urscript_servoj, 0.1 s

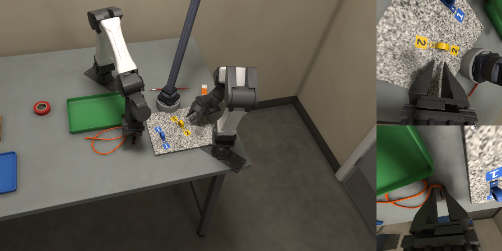R joints 64 11 116 37 99 24, 209 -9 864, 25 17 -95, -63 78 -3, 20. L joints 142 -14 147 50 120 -49, 22 125 887, 34 -37 -86, -26 -92 29, 22. Camera 819 570 1976, -55 -31 -78, -58 81 9
servoj([1.1213, 0.1987, 2.0307, 0.6498, 1.7215, 0.4144]) # right
rq_move(187) # right
servoj([2.4759, -0.2511, 2.5614, 0.8780, 2.0985, -0.8635]) # left
rq_move(180) # left

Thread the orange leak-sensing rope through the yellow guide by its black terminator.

servoj([1.1210, 0.1843, 2.0306, 0.6440, 1.7203, 0.4186]) # right
